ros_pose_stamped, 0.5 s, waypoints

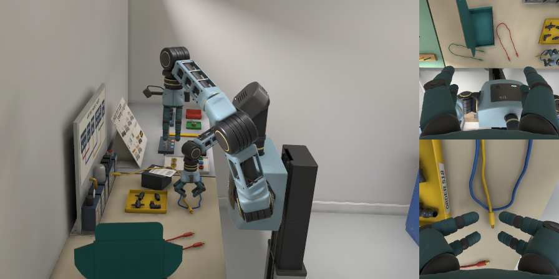R 259 -374 59, 0 0 -100, -99 -13 0, 27, tips 19 -21 109, 19 21 109, -19 21 109, -19 -21 109. L 331 108 544, 0 0 -100, 0 -100 0, 112, tips 19 66 131, 19 -66 131, -19 -66 131, -19 66 131. Base. Camera 296 1476 1032, -6 -93 -35, -100 4 6
right_pose: {position: {x: 0.2592, y: -0.3739, z: 0.0595}, orientation: {x: -0.752, y: 0.659, z: -0.001, w: 0.000}}
right_gripper: {position: 0.0266}
right_thumb: {thumb_x: 0.0185, thumb_y: -0.0215, thumb_z: 0.1090}
right_index: {index_x: 0.0186, index_y: 0.0213, index_z: 0.1090}
right_middle: {middle_x: -0.0186, middle_y: 0.0213, middle_z: 0.1088}
right_ring: {ring_x: -0.0186, ring_y: -0.0214, ring_z: 0.1088}
left_pose: {position: {x: 0.3313, y: 0.1077, z: 0.5444}, orientation: {x: 1.000, y: 0.001, z: -0.001, w: 0.001}}
left_gripper: {position: 0.1117}
left_thumb: {thumb_x: 0.0186, thumb_y: 0.0661, thumb_z: 0.1310}
left_index: {index_x: 0.0186, index_y: -0.0661, index_z: 0.1310}
left_middle: {middle_x: -0.0186, middle_y: -0.0661, middle_z: 0.1310}
left_ring: {ring_x: -0.0186, ring_y: 0.0661, ring_z: 0.1310}
base: {forward: 0.0000, left: 0.0000, turn_left: 0.000}

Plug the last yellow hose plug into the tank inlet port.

right_pose: {position: {x: 0.2546, y: -0.3711, z: 0.0329}, orientation: {x: -0.783, y: 0.622, z: 0.001, w: 0.000}}
right_thumb: {thumb_x: 0.0185, thumb_y: -0.0215, thumb_z: 0.1089}
right_index: {index_x: 0.0186, index_y: 0.0214, index_z: 0.1089}
right_middle: {middle_x: -0.0186, middle_y: 0.0214, middle_z: 0.1087}
right_ring: {ring_x: -0.0186, ring_y: -0.0214, ring_z: 0.1087}
left_pose: {position: {x: 0.3313, y: 0.1075, z: 0.5444}, orientation: {x: 1.000, y: 0.000, z: 0.000, w: 0.001}}
base: {forward: 0.0000, left: -0.0001, turn_left: 0.000}
